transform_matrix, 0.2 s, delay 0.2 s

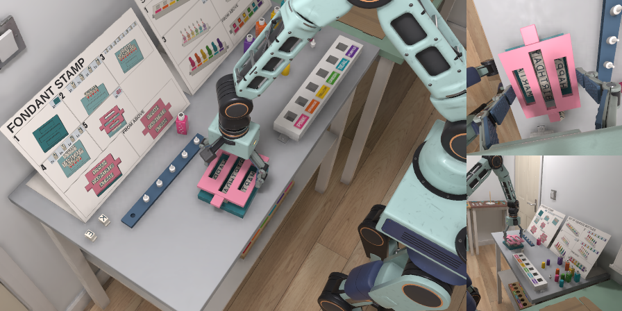R 442 167 58, 1 -1 -100, 99 13 1, 119. Base. Camera 75 722 1156, 30 -45 -84, -83 -55 0
matrix: -0.132 0.991 0.007 0.442 0.991 0.132 -0.008 0.167 -0.009 0.006 -1.000 0.058; gripper: 0.119
base: 0.000 0.000 0.000

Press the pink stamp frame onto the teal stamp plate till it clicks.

matrix: -0.131 0.991 0.007 0.440 0.991 0.131 -0.002 0.170 -0.003 0.007 -1.000 0.050; gripper: 0.111
